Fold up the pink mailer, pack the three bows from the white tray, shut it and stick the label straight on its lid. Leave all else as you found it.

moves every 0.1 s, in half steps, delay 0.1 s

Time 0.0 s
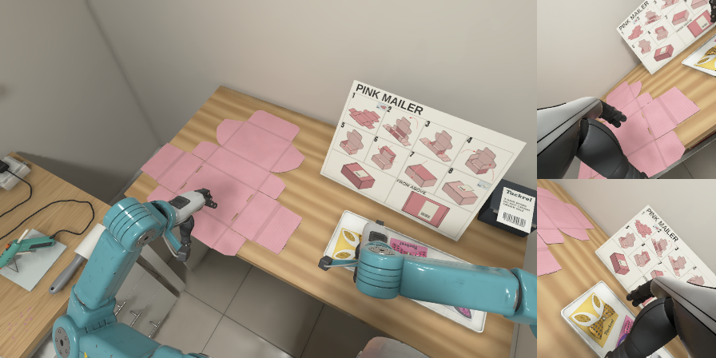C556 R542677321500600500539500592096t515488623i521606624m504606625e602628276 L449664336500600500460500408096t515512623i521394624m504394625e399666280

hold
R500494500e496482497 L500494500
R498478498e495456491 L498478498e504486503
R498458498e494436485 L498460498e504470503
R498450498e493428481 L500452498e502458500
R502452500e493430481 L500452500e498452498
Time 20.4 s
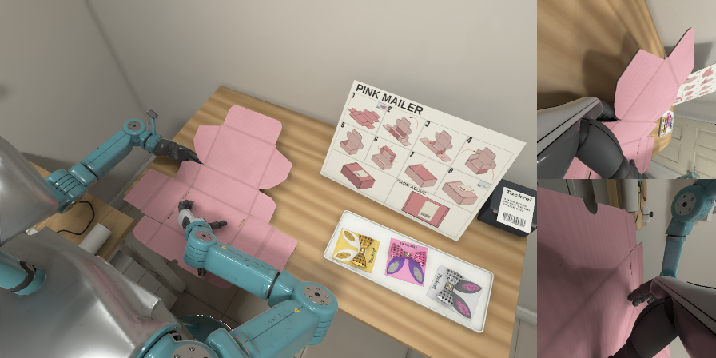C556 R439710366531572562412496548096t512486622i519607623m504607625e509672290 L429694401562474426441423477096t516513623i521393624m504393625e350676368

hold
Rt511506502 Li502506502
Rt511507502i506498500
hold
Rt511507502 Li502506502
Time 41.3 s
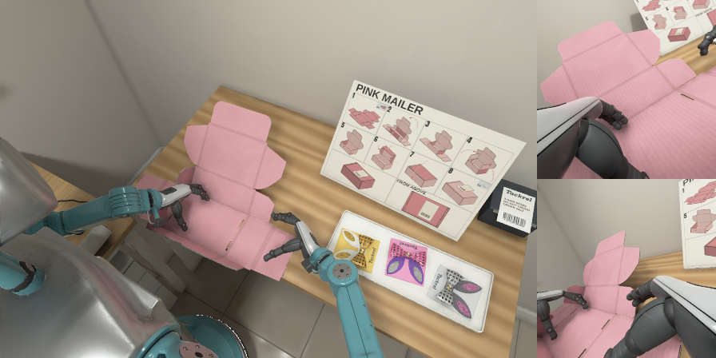C556 R489698343410540517519502598096t515488623i521606624m504606626e530656243 L431709368529595490452505412093t517509624i521401625m505401625e336689346

R522540552491508519500 Lt497495501
R519536548492506515500
R510522528494504509500 Lt497494501
hold
Lt496493501m499498501
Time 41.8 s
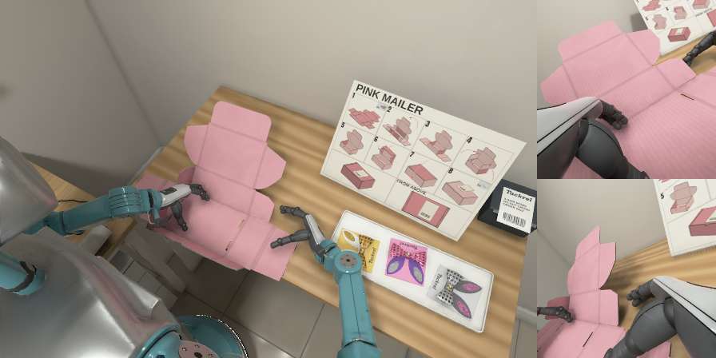C556 R494706353406528519523511597096t515488623i521606624m504606626e525666254 L431709368529595490452505412093t516509624i521401625m505400625e336689345

Lm499499501
Lm499499502
Lt496493502
R504502503 Lt496492502
hold
hold
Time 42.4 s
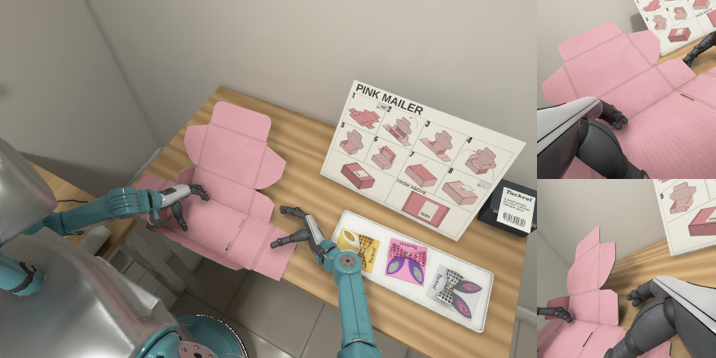C556 R494706353406529520524511597096t515488623i521606624m504606626e525666253 L431709368529595490452506412092t516508625i521401625m504400626e336689345

Lt495492501m499499501
hold
hold
R484502514500498500500 Lt495492500
R459502528500494500500 Lt495491500m499499500
R450498518500494500500 Lm499499500
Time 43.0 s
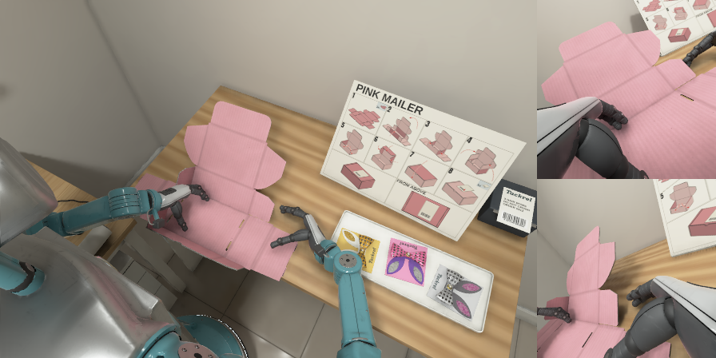C556 R493706354406528519523511597096t515488623i521606624m504606626e525666254 L431709367529595490452506412092t515507624i521401625m504400626e336689345

R456496497502496502500
R464490474501498504500
R464482460501498504500 Lt496490502
R457476463
R449474476502500502500
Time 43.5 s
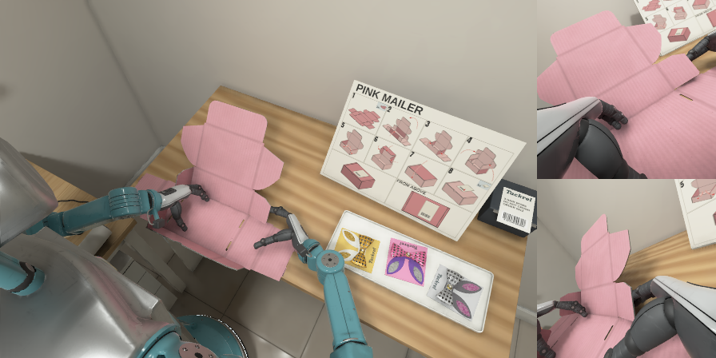C556 R481703351405527516520510598096t515488623i521607624m504606626e525667252 L431709367529595490452505412093t515507623i521401625m504399625e336689345

R440480492i500498501 Lt496490502m500501501
R436488506500502500500i501498501
R436498520500508500500
R437508528500516500500 Lt496489502
R444518533500524500500
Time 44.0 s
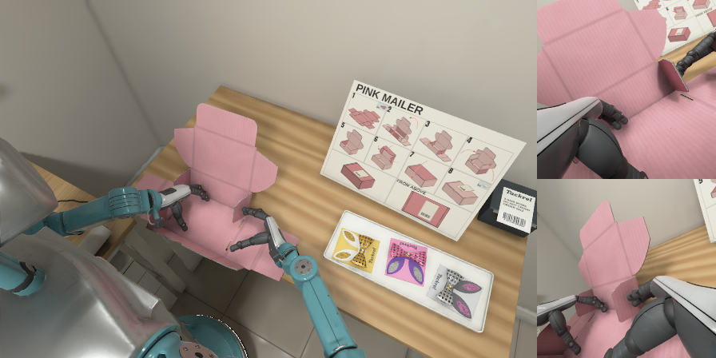C556 R464699350406526521525510596096t515488623i521605624m504606626e525667252 L431709367529595490452505412092t515507624i521401625m504399625e337689345

R453526539500528500500m500501500
R471524530500520502500i500501500
R490514515m500502499 Lm500501501
hold
Lm500502501
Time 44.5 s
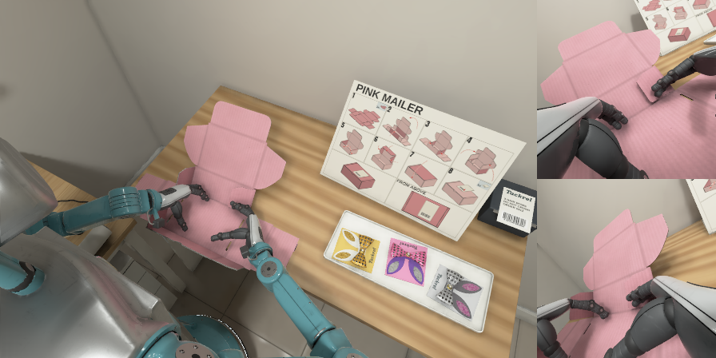C556 R456703357410525536539510591096t515488622i521605625m505606625e524668259 L431709367529595490452505412092t515507624i521401625m504399625e337689345

R523494483500488500500 Lt495489501
R554486456500474500500e497502433
R574486433498468498500e500490423 Lm499502501
R575482427500472500500m499501500e505480430 Lt495488501
R570490420500480500500m500500501e507472432
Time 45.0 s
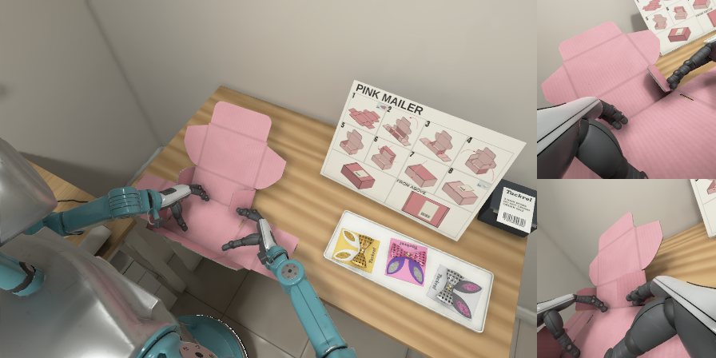C556 R466700346406526520523510597096t515488623i521604625m504607625e524666244 L431709367529595490452505412092t515507624i521401625m504399625e336689345

R562496417e507464430
R545502412500496502500m500499500e500462427
R523506408e488470423 Lt495487502m500503501
R497510406500500502500e475478417
R473514406500502500500e467480418
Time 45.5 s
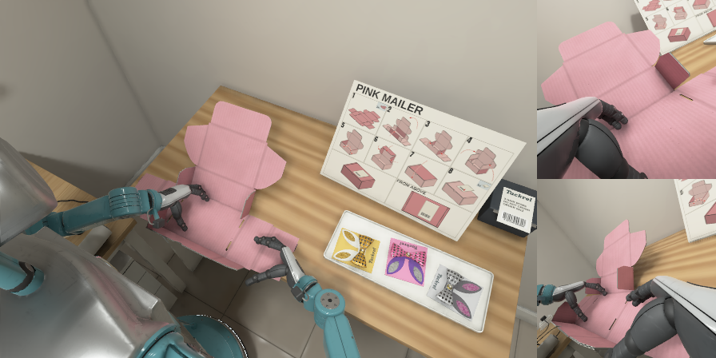C556 R478700324404526514517510598096t515488623i521604625m504606625e524659228 L431709367529595490452505412092t515507624i521401625m504399625e336689345

R457514416500504500500e462484425
R451514429e456494434
R446510461e460512459 Lt495487502m500504501
R444506495500500502500
R461502526
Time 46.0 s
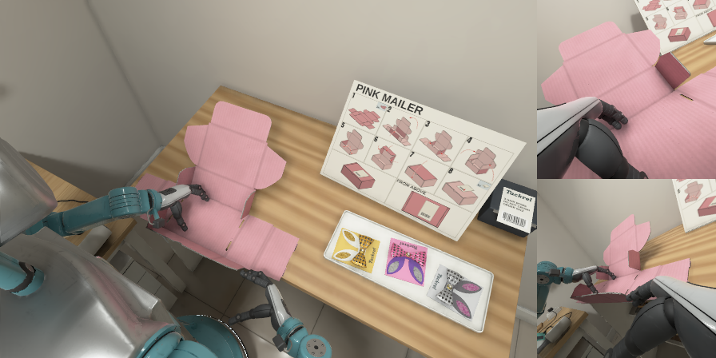C556 R465703305405526516519509598096t515488623i521604625m504606625e513658210 L431709367529595490452505412092t515507624i521401625m504399625e337689345

R489500545 Lt495486502
R505496558498498500500
R508492564498494500500
R499490567500488500500 Lm500505502
R485490566500484500500
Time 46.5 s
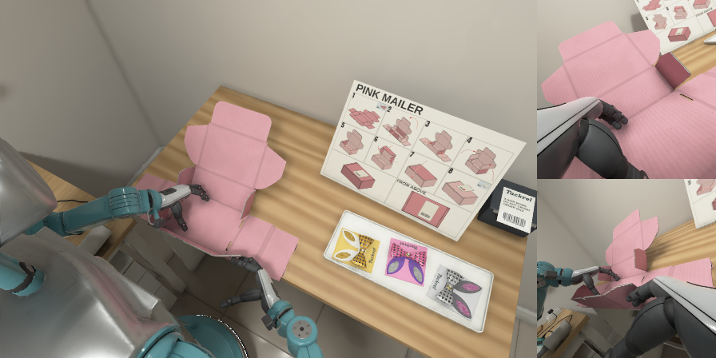C556 R463702317404526513516510598096t515488623i521603625m504606625e517665223 L431709367529595490452505412092t515507624i521401625m504399625e337689345

R472496558500476500500i501504498
R466502545500470500500 L498528500500500500500m500505501
R465508531500466498500i501505498
R465512517500466498500i501506498
R467516505500472500500 Lt495487502
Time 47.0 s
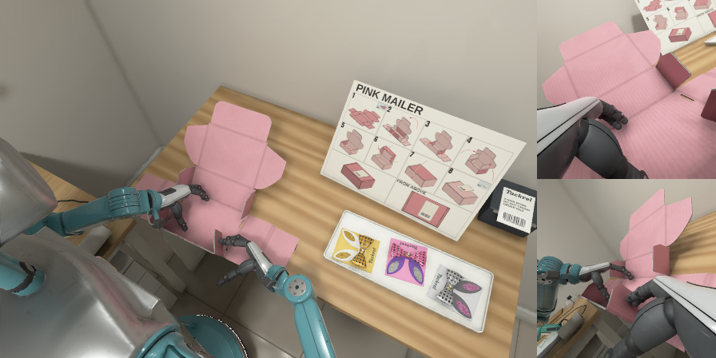C556 R455702328404526489491510599096t515488623i521603625m504606625e517674242 L431709367529595490453505412092t515507624i521401625m504399626e336689345

R474516498498480500500i500503499
R484512497498488500500i500499500 Lm499505501
Rm500500501
hold
Lt494487501
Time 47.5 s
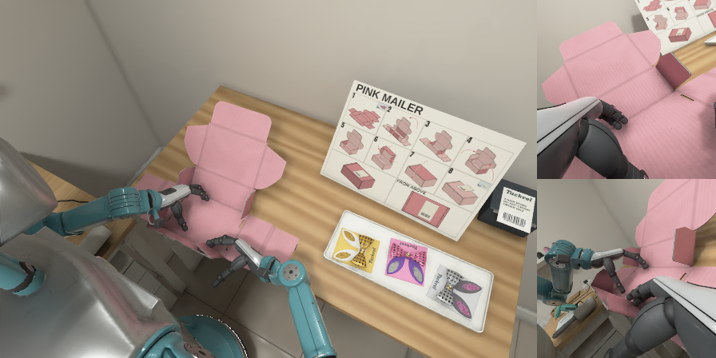C556 R450704327406526476478510597096t515488623i521606624m504607625e516677247 L431709367529595490453505412092t515507624i521401625m504400625e336689345

R519494495500512500500
R547482487500526500500
R564476482500536500500m500499500
R567476476500538500500e519444422
R568478470502538502500e513440419 Lm499506500
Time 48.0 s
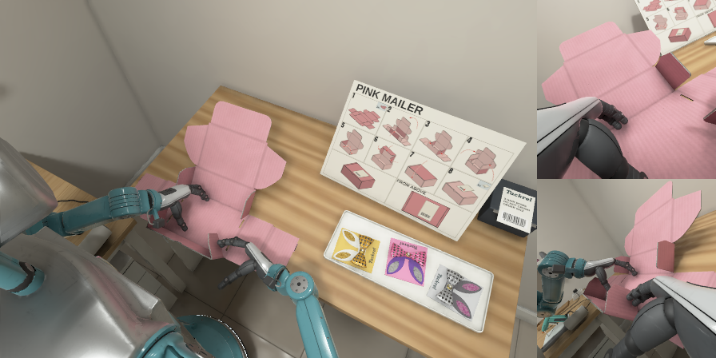C556 R460700325404526495498510599096t515488622i522606624m504607626e519668232 L431709367530595490453505412092t515507624i521401625m504399625e336689345

R569480465501536504500
R551486472499526504500
hold
R504500501
Lt495486502
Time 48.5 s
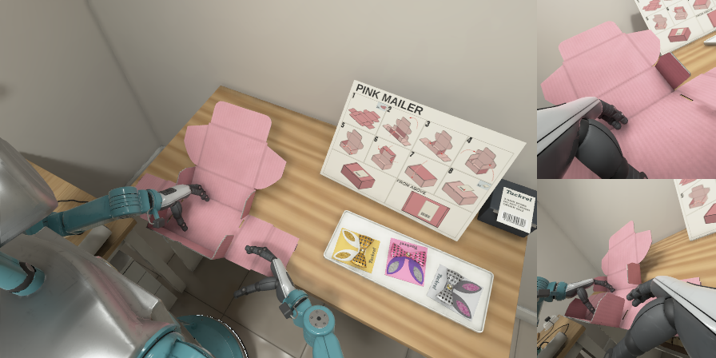C556 R472696319405525517520510598096t515488622i522606624m504606626e520659221 L432709367529595489452505412092t515507624i521401625m504399625e336689345

Lm500507501
hold
Lm500507502
hold
hold
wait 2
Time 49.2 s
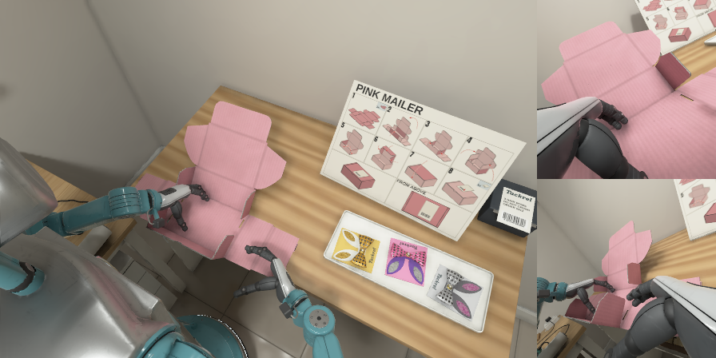C556 R472696319404524516519510598096t515488622i522606624m504606626e520659221 L431709367529595490453505412092t515507624i521401625m504399625e336689345

hold
Lt495485502
hold
R503502496500502500500 Lm499507501
R504504472502510502500e489482466 Lm499508501
R507506446504520503500
R507508432502526502500
R506516428502530502500e414492407
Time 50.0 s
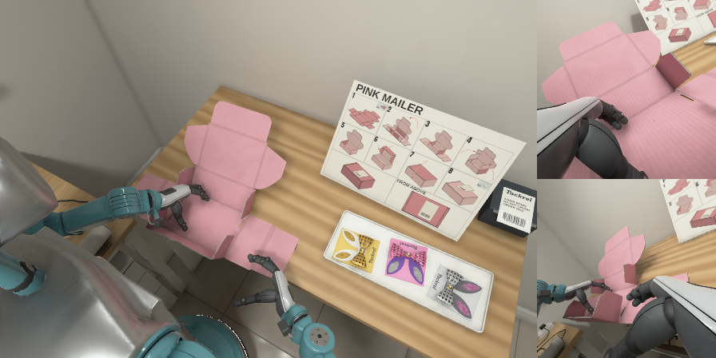C556 R473697310407523529531508595096t515488622i522606624m504606626e514655209 L431709367530595490453505412092t515507624i521401625m504400625e336689345

R499530431503532505500e379516409
R485552455504530503500e366544438
R472568487502526502500e383560475
R465572515502520502500e414564504
R467564531500514502500e442560521 Lm500508501
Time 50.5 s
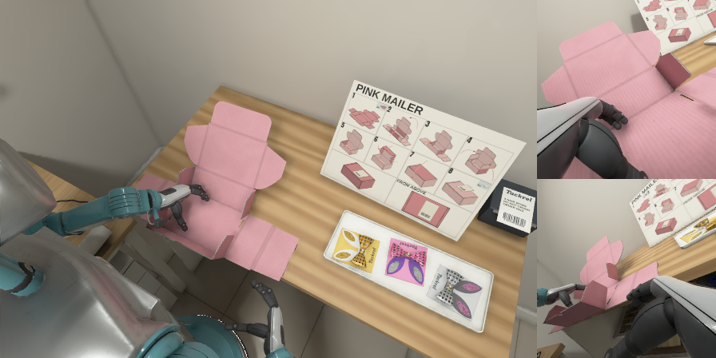C556 R469709301416520551553507585096t515488622i522606624m504606626e488662196 L431709367529595490452505412092t515507624i521401625m504399625e336689345

R477544543500508500500
R486524548
R492510549
R497502546
R503482531
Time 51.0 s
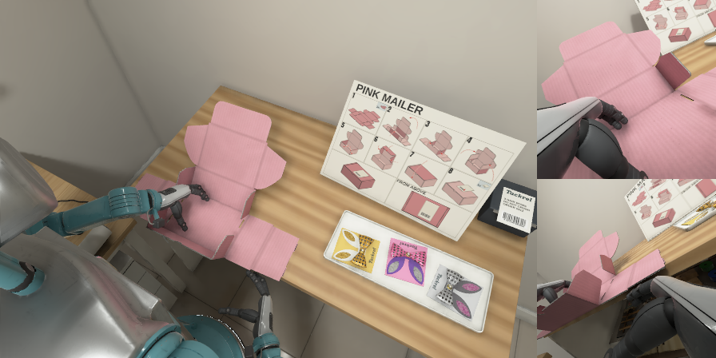C556 R465717313419519555557507582096t515488623i522606624m504606626e481675203 L431709367529595490453505412092t515507624i521401625m504400625e336689345

R508464515501500496500
R504452511501496494500
R497448516501492494500 Lm499509501
R490446523501488494500
R483450528501484494500
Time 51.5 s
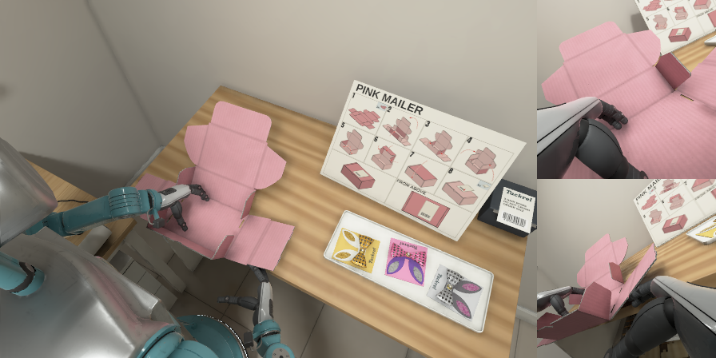C556 R465707317417522552554505584096t515488623i520605624m504606626e491672205 L431709367529595490453505412092t515507624i521401625m504400625e336689345

R475458530501482492500
R468468533504480490500
R462480536504478488500i501502499
R460490536504478488500i501501499
R465500531504482488500i501499500 Lt494485502
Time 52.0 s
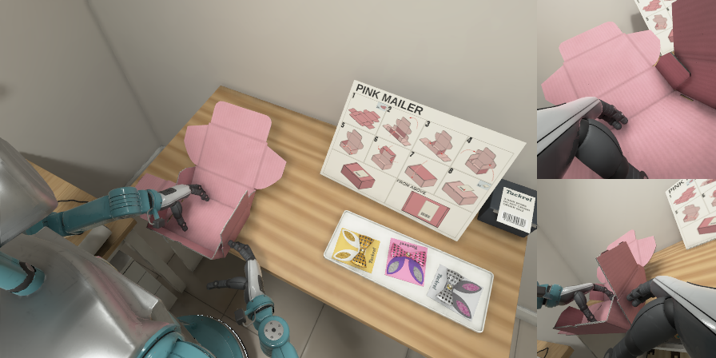C556 R455698325411529536537498593096t515488623i521606623m504606626e516666223 L431709367529595490452505412092t515507624i521401625m504400625e336689345

R470506525504486490500
R479506517501490494500i500500501
Rm502503500 L498528500t495485502
hold
R496502501502498500500m502504499
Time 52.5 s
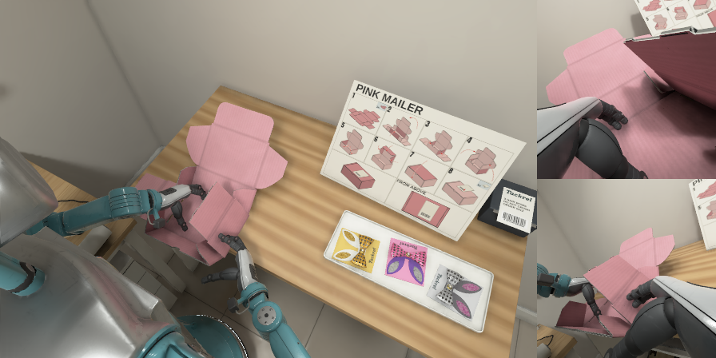C556 R452699328411534531531495595096t515488623i521606624m503604625e521665231 L432709367529595490453505412092t515507624i521401625m504400625e336689345

R511500494507500497500m502504499
R529500482511502496500m502504500e446522432
R542506476515504492500m501503500e428526421
R547512475518506489500e423526427
R546516477516506486500m499498500e428522444
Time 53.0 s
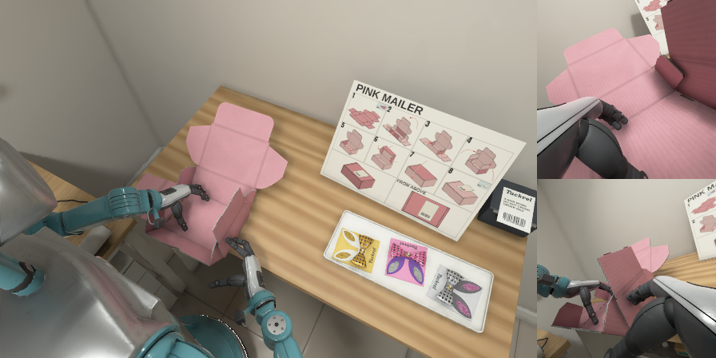C556 R459699324414535538534483593096t515488623i521606624m505609625e508670216 L432709367530595490453505412092t515507624i521401625m504400625e336689345

R542518480514504486500e438518459
R537518484515502484500e448514471
R535516485515502484500e459512479
R524510492
R509506497503502496500 Lm500508501
